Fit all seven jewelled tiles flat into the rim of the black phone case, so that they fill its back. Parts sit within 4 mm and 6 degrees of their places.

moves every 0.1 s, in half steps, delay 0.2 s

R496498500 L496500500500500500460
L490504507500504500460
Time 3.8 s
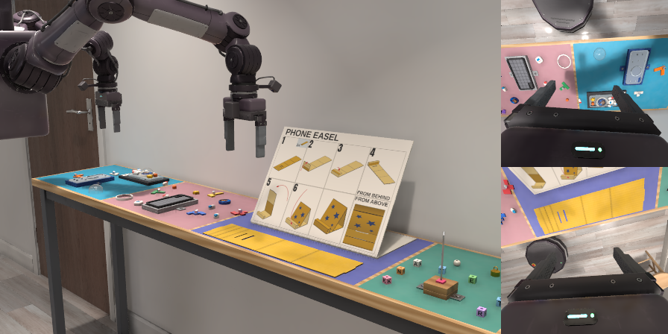C511 R494555576500600500559500419110e425465550 L378560727500600500441500581110e308471745

L483508518500512500460
L469518535500522500500
L454528554500532500500
L442538573499544498460
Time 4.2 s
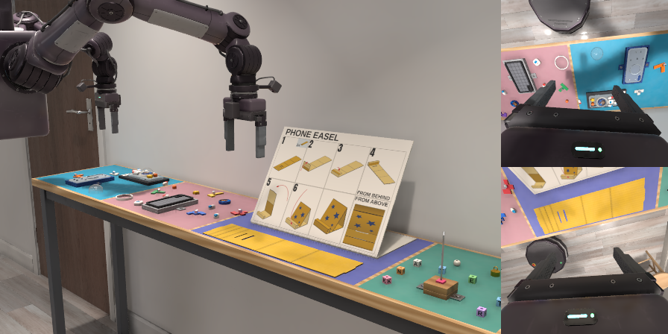C511 R494555576500600500559500419110e425465550 L376562730500600500446500584106e307472745

L431544583499552498460e437530505
L425548588502556499460
L426548590502558499500e442548502
L428548589501558502500e445562503
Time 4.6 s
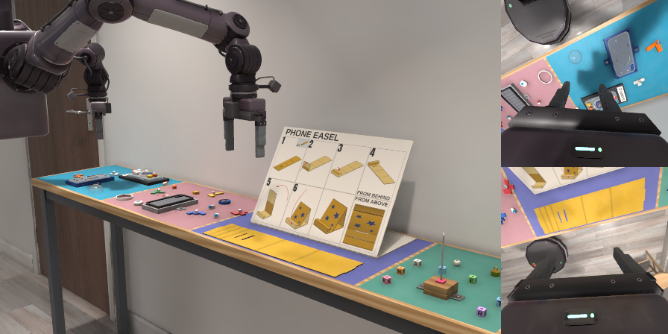C511 R494554577500600500559500419110e425465550 L363571747500600499479501598049e294479747

L426548590503558501500e456560499
L426548590502558499500e463550495
L426548590500556500500e472536495
L428546589502556499500e485528497
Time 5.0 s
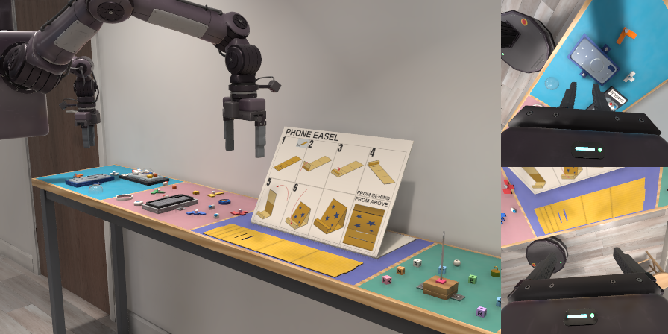C511 R494555577500600500559500419110e425465550 L347582767500600499523501597030e280491747

R499498498 L429546587503558501500e494524501
L435546581503552501500e505520504
L446546568502544499500
L463548550502534499500
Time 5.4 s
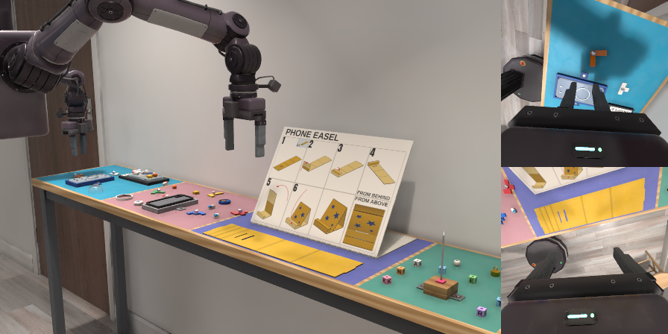C511 R494554577500600500559500419110e425465550 L331593787500600499561501579030e275499746

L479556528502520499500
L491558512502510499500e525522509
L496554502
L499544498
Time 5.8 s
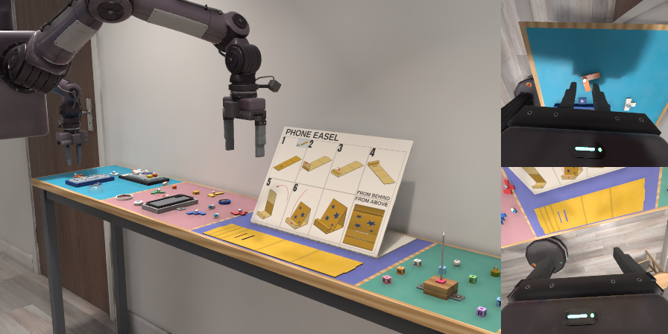C511 R494554577500600500559500419110e425465551 L324605797500600499577500564030e278501747

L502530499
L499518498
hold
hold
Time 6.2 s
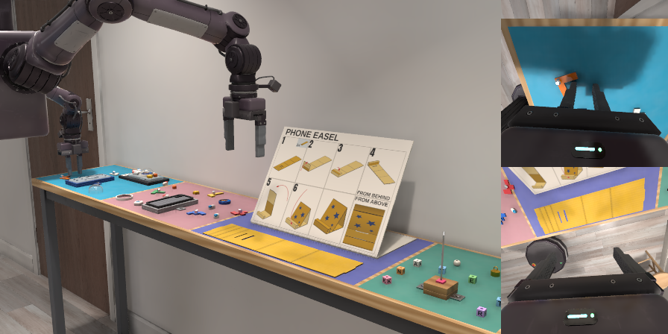C511 R494554577500600500559500419110e425465550 L324614797500600500577500563030e282505748

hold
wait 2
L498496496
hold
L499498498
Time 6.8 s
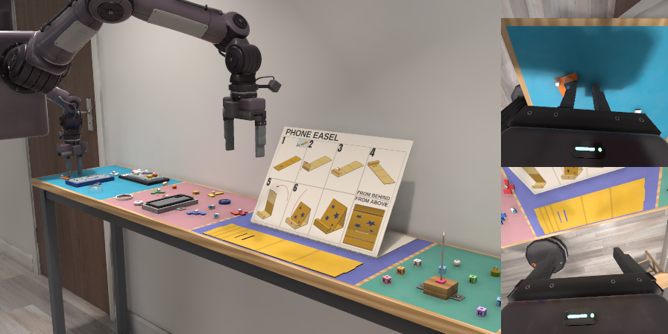C511 R494554577500600500559500419110e425465550 L324614797500600500577500564030e282505749

hold
hold
L499486498
L498470496
L495454496500498500500
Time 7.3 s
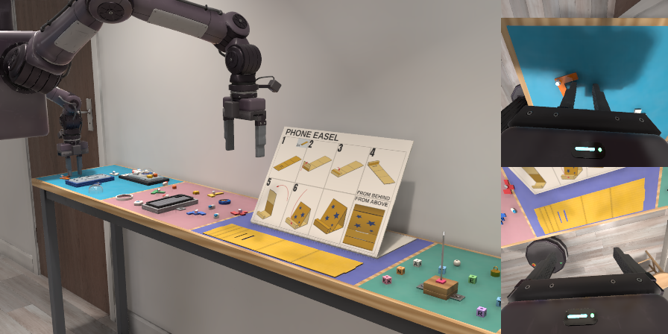C511 R494554577500600500559500419110e425465550 L323614797500600500577500564030e282505748

L489446492500496500500
L472454481500486500500
L454474470501478502500
L452506469499480503500
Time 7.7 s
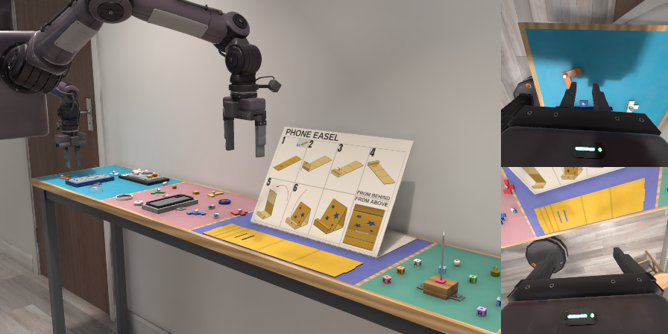C511 R494554577500600500559500419110e425465550 L322604796500600500575500566030e277503747

L463532477498484501500
L482546487
L495544496
L500534500
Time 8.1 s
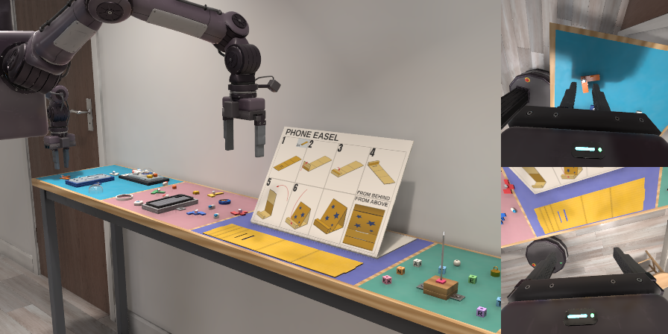C511 R494554576500600500559500419110e425465551 L313607790499600500565500576030e267505742

L499522498
L498510496
hold
hold
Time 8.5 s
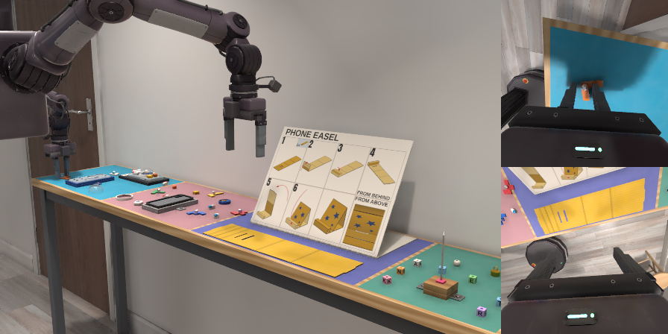C511 R494554577500600500559500419110e425465551 L313614790499600500565501576030e270505744

hold
L498500501500500500490
L498502501500500500470
hold
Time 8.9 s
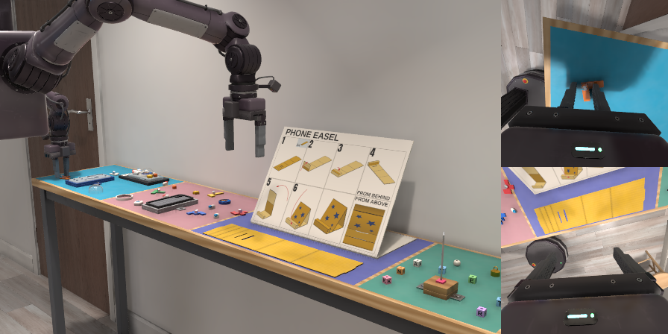C511 R494554577500600500559500419110e425465551 L313614790499600500565501576030e270505744

L499500498
hold
hold
hold
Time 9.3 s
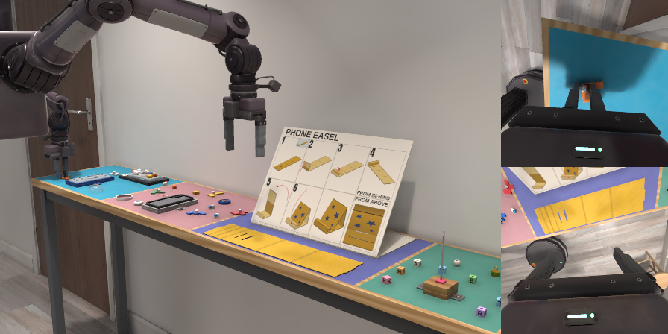C511 R494554577500600500559500419110e425465551 L313615790499600500565501576012e271505744

L499496498
L499482498
L499464498
L502448495
L508438489
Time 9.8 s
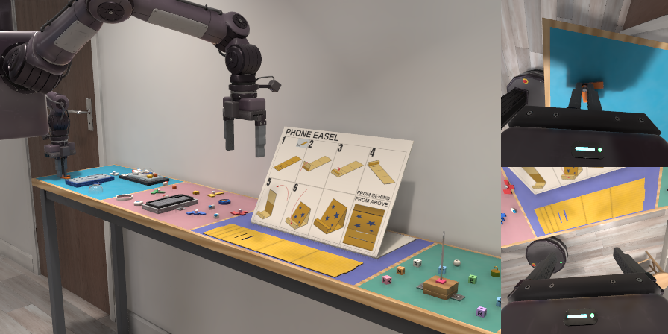C511 R494554577500600500559500419110e425465551 L313613790499600500565501576010e270505744

L521440475
L539452458500502500500
L560472435500506500500
L576490418500508500500
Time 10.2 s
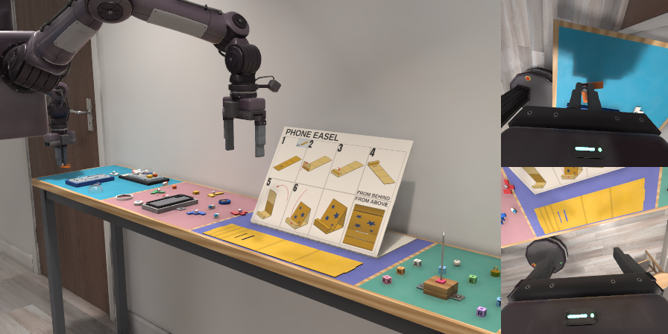C511 R494554577500600500559500419110e425465551 L315601788500600500565500576010e265505741

L585496409500506500500
L587498405500506500500e546490525
Re502496504 L587500405499508498500e559484529
L587500405497508499500
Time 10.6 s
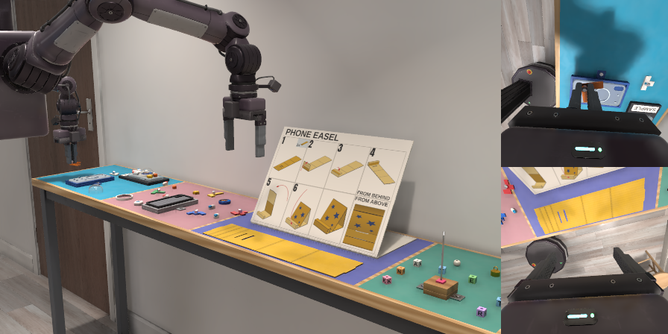C511 R494554577500600500559500419110e425465551 L331597771499600501569500573010e268504743

L586498408500506500500
L585500406500506500500
L587500405499508498500e605490521
L587500405499508498500e614490513
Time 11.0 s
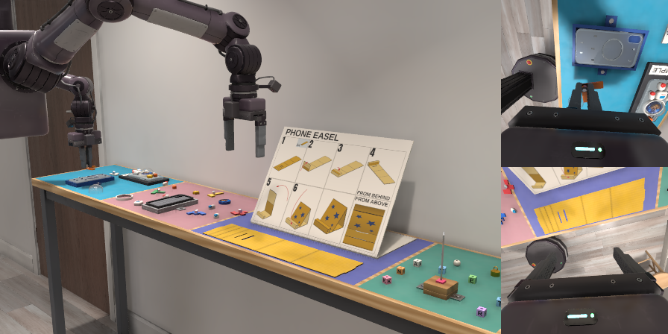C511 R494554577500600500559500419110e425465551 L351598750499600501572500569010e283501749

L586498408499508498500e620494503
L585498409498506501500
L586498408500506500500
L585500406499508498500
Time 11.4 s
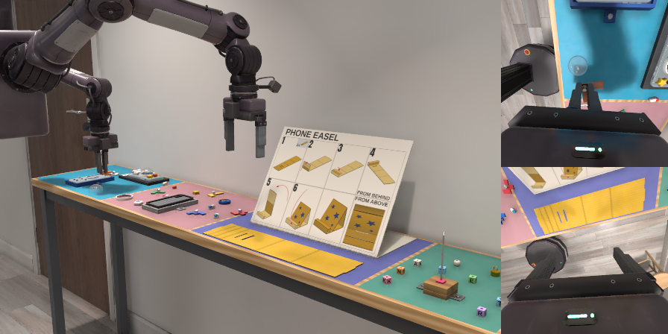C511 R494555576500600500559500419110e425465551 L371598729499600501577500564010e308500752

L585498406499508498500e617508459
L586498408500508500500e617506448
L586498408500508500500e611504440
L583498410499506498500e602486429
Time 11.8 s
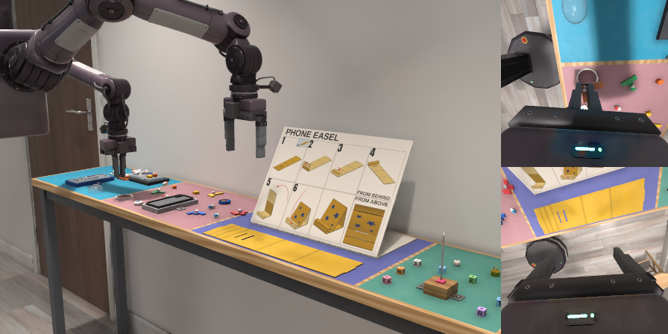C511 R494555576500600500559500419110e425465550 L391598708499600500580501560010e334501746

L575498416499506498500e588486427
L567500427501506497500e574500426
L551506443501504497500
L537510459499504498500
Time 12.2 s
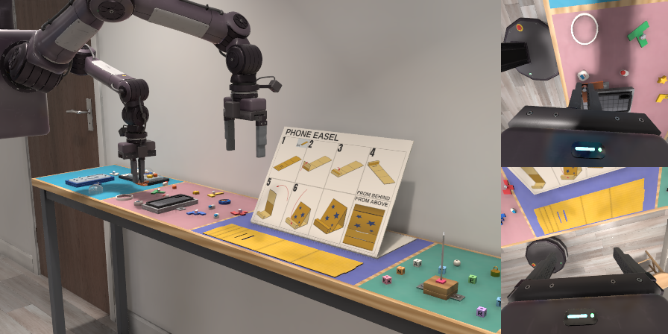C511 R494555576500600500559500419110e425465550 L410598688499600500583501556010e357500730

L522522477
L508534489
L501534497
L497526499
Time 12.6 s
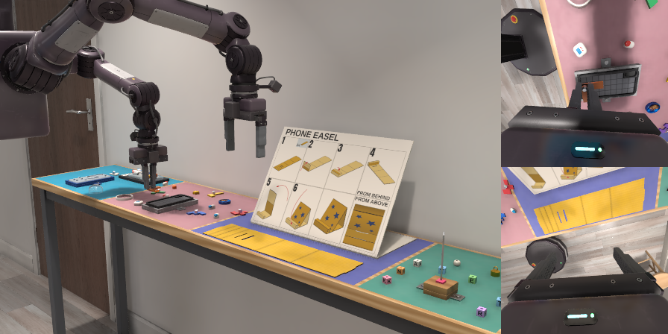C511 R494555576500600500559500419110e425465550 L419601678499600500584500554010e366502720

L496518502
L496510502
L497504499
hold
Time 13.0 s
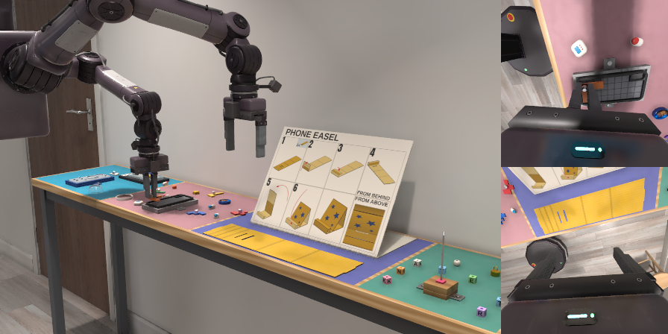C511 R494555576500600500559500419110e425465550 L420607677500600500584500554010e367506718

hold
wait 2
L496498502
L495500503
hold
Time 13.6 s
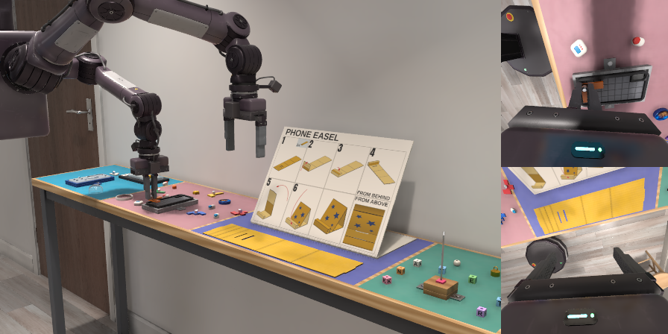C511 R494555576500600500559500419110e425465550 L420608677500600500584500554010e367507718

hold
hold
L495500498
L494502497500502500500
hold
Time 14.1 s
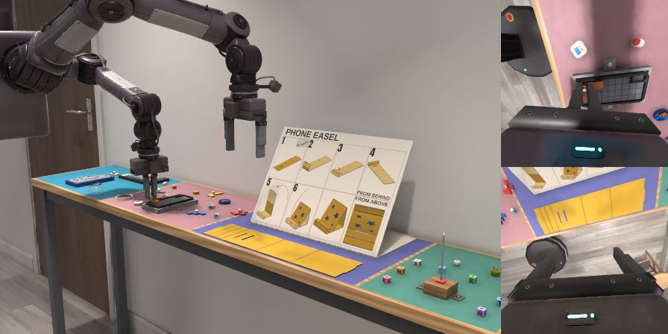C511 R494555576500600500559500419110e425465550 L419608677500600500584500554010e367507719

L496502497
L497504499
L498506501
L498506501
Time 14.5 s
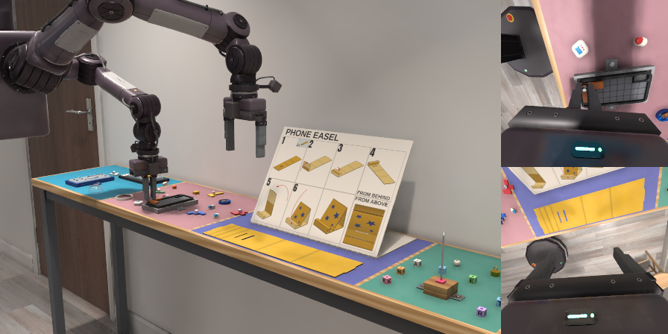C511 R494555576500600500559500419110e425465550 L419609677499600500585500553010e367507718

L496504500
hold
L498500501
hold
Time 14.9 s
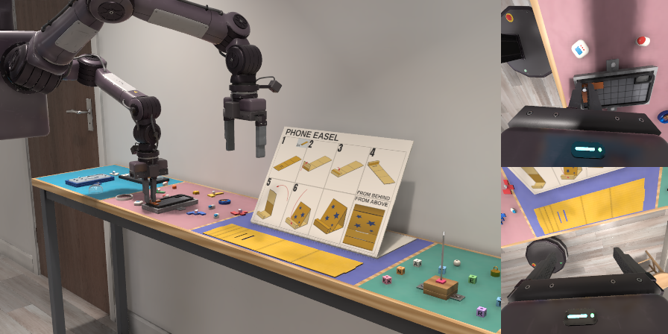C511 R494555576500600500559500419110e425465550 L419610677499600500585500553010e367508718

hold
L496500500500500500510
L496500500500500500506
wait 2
L498498501
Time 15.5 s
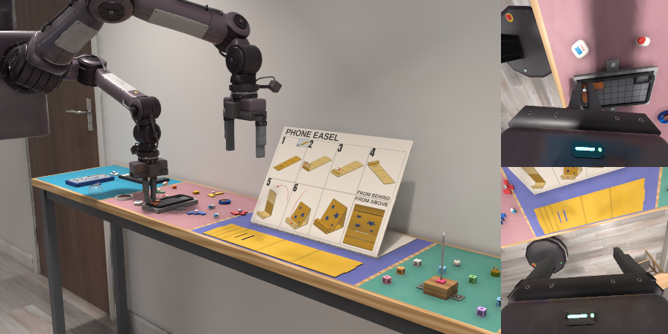C511 R494555576500600500559500419110e425465550 L419610677500600500585500553010e367508718

L498498501
L498496501
L497482499
L496466502500500500514
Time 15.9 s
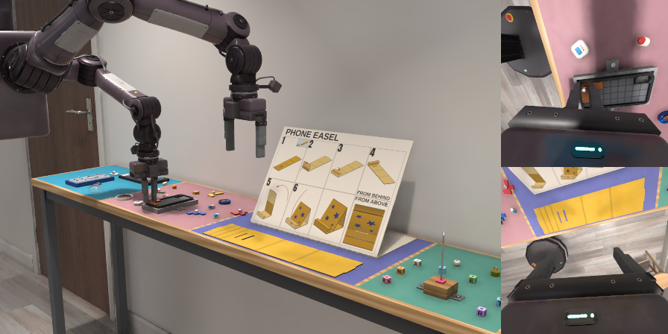C511 R494555576500600500559500419110e425465550 L419610677499600500585500553016e367508718

L493450508
L484444518e488462520
L467456543
L449476569
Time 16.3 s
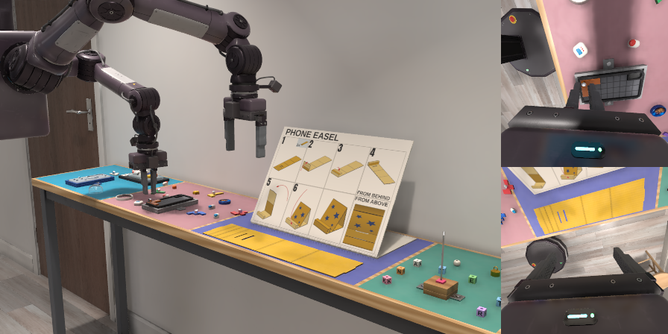C511 R494555576500600500559500419110e425465550 L418602678499600500585500553016e366505720

L435490590500502500500
L427496601
L424500603e415488562
L425500605e412482552
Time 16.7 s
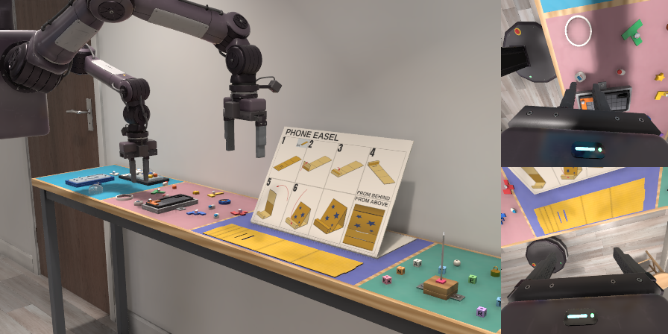C511 R494555576500600500559500419110e425465550 L407597695500600500585500552030e354499733

L427498604
L426498602500502500500
L425498605
L423500606
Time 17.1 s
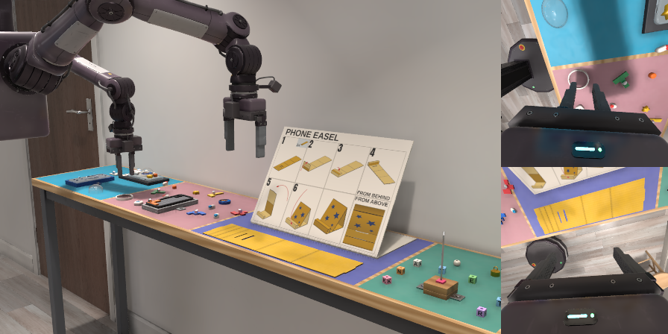C511 R494555576500600500559500419110e425465551 L391597718500600500585500552030e333496746

L425500605e410496515
L425498605e421494506
L427498604500502500500e426498502
L427500604e433504498
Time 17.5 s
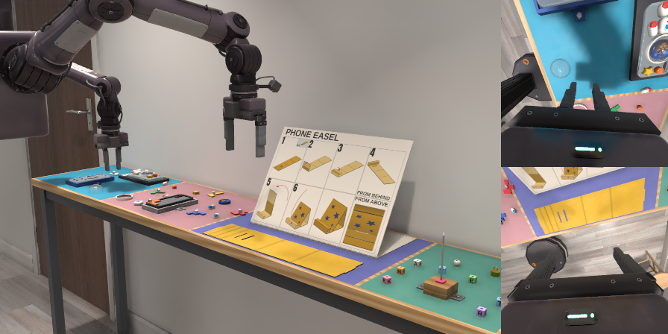C511 R494554576500600500559500419110e425465551 L374597742500600500586500551030e311495751

L427500604e441508496
L426498606e451514494
L430498606e463516495
L440500608e490510499
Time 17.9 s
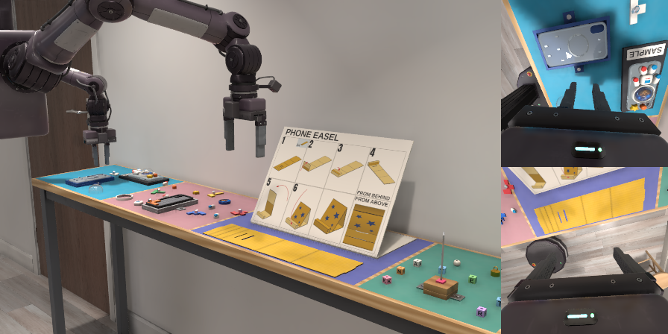C511 R494554576500600500559500419110e425465551 L358597765500600500586500551030e294496751

L474500612503502501500
L511498612
L542504593
L559512571500502500500
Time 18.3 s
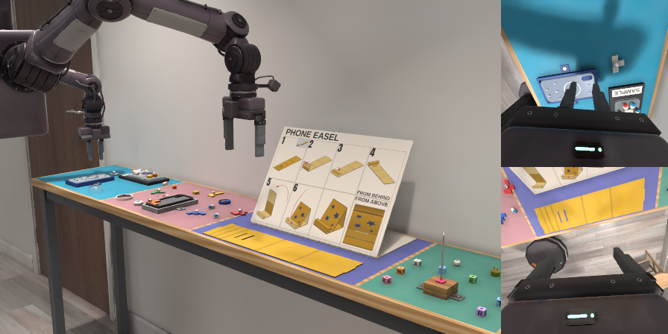C511 R494554577500600500559500419110e425465551 L349597790500600500587500550030e291498751

L549530544
L529548523
L511556508
L502554499
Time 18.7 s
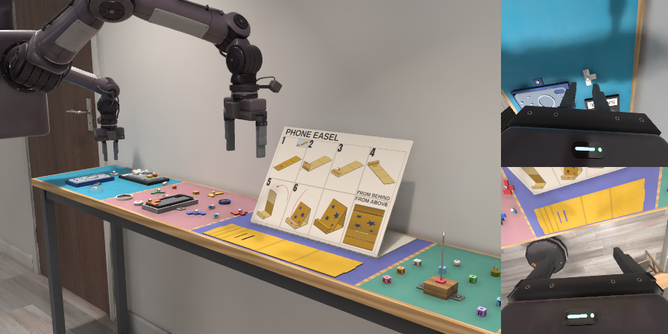C511 R494555577500600500559500419110e425465550 L359603804500600499587501549030e313502751

L499542498
L499528498
L499512498
hold
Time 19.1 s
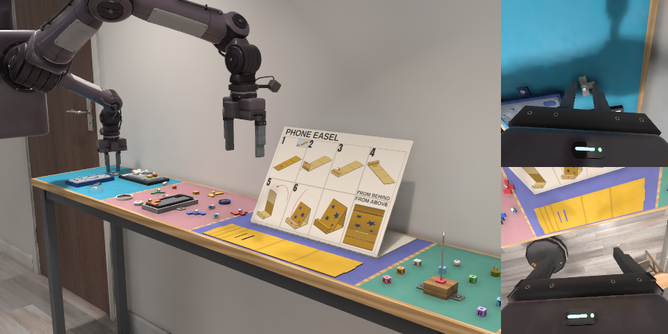C511 R494554577500600500559500419110e425465550 L360613805500600500587500549030e320510750

hold
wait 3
L498498496
hold
hold
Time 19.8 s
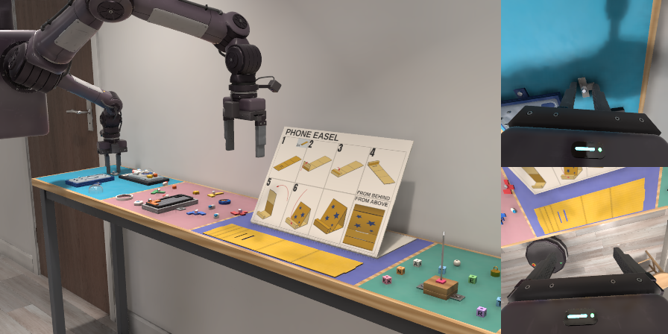C511 R494554577500600500559500419110e425465550 L360614805500600500587500549030e321511750

hold
L499500494500500500490
L498502492500500500470
hold
L498498496
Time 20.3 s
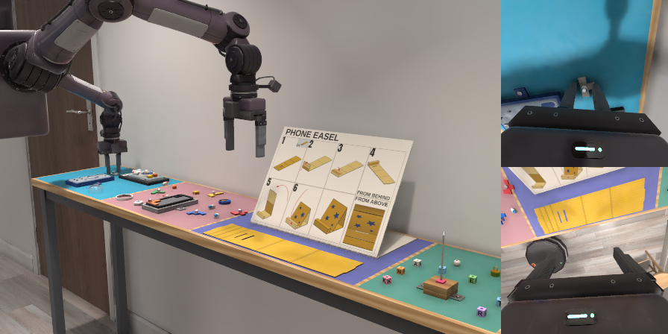C511 R494554577500600500559500419110e425465550 L361615805500600500587500549030e321511750

hold
hold
hold
hold
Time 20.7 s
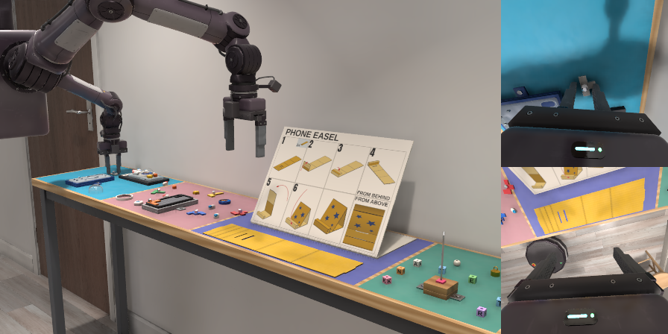C511 R494554577500600500559500419110e425465550 L361615804500600500587500549025e320511750

hold
L496496497
L496482497
L496466497
L496448493500498500500
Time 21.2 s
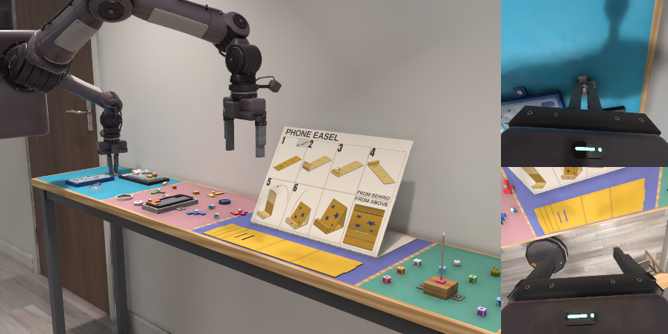C511 R494554577500600500559500419110e425465550 L361615804500600500587500549010e320511750

L493436490500496500500
L481440474500486500500
L469452451500474500500
L468472420500456500500
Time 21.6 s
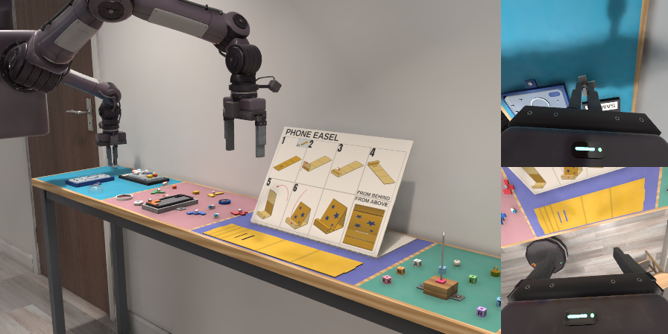C511 R494554577500600500559500419110e425465550 L360604803500600500586500551010e314504751

L473490392499442498500
L490498385497442499500
L507500391498448501500
L513502406498460501500
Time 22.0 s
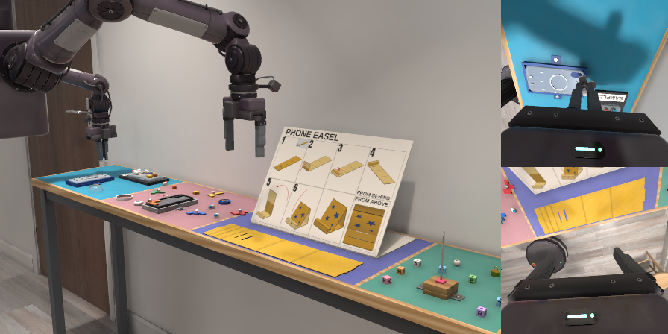C511 R494554577500600500559500419110e425465550 L354597787500600501566499575010e294501751

L510502426497472499500
L504500448497484499500
L498500467500492500500
L496500484
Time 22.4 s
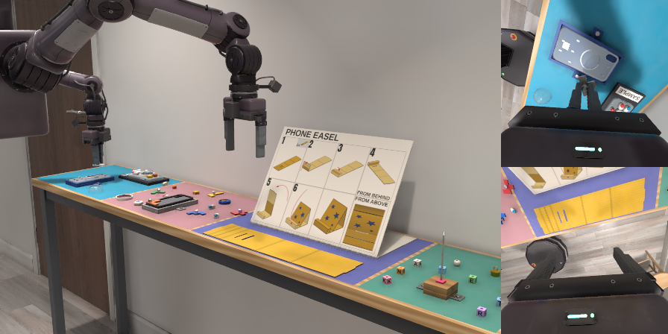C511 R494555576500600500559500419110e425465551 L356598766500600500539500592010e288502750

hold
hold
hold
hold
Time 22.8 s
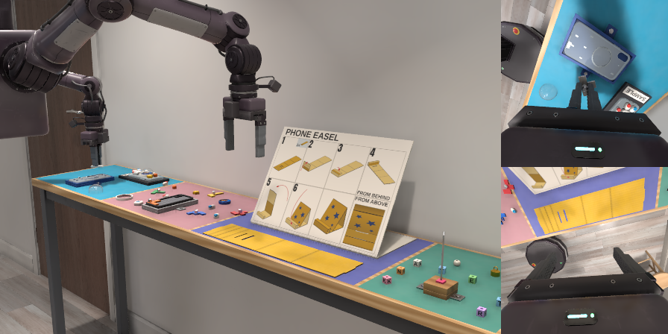C511 R494554576500600500559500419110e425465551 L356598762500600500536500593010e288503750

hold
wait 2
L500500500 B501498500
B503492502
B506484504
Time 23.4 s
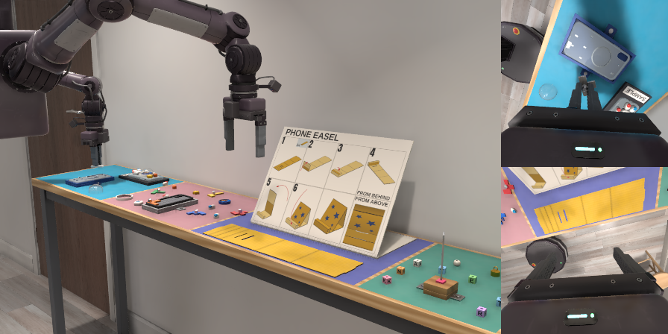C511 R494554576500600500559500419110e425465551 L356598762500600500536500593010e288503750

B509475505
B513467506
B516460508
B518454509
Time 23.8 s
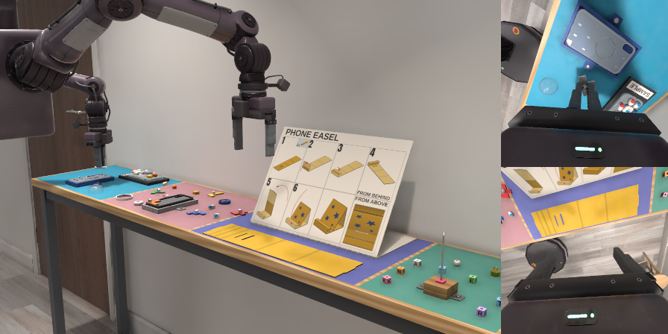C511 R501554574500600500560500420110e432465548 L361598758500600500535500594010e293503746

B519449510
B521445512
B523442512
B524439512
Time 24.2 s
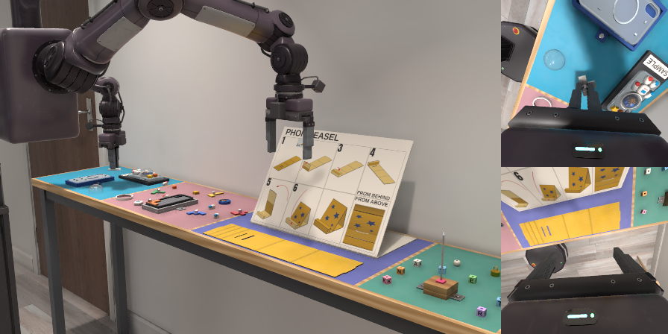C511 R523554567500600500562500422110e452465539 L377598747500600500532500595010e308503734

B523439512
B523439513
B523440513
B522443512
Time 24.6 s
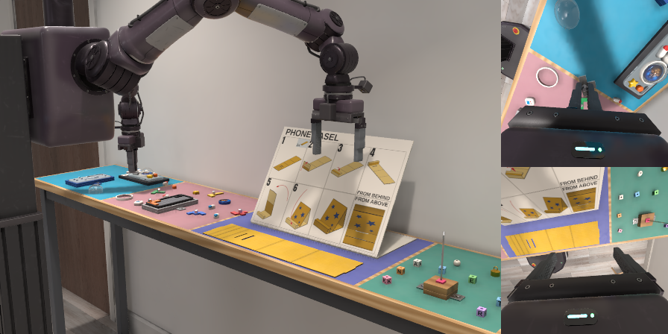C511 R550555559500600500565500424110e480465529 L397598733500600500528500596010e327503718

B521447511
B519451510
B517457509
B514464507
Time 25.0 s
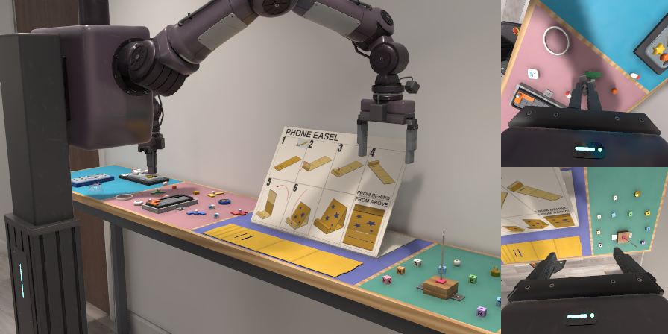C511 R575555553500600500568500427110e506465520 L416598721500600500525500597010e347503703

B511471506
L494500501 B508479505
B505487503
B502495501
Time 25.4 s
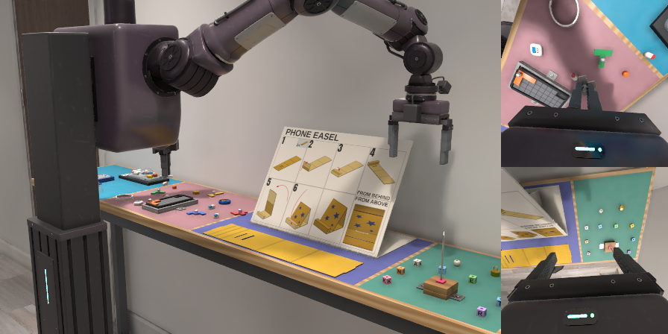C511 R590555550499600500570500428110e524465515 L428598714500600500522500597010e360503694

hold
hold
hold
hold
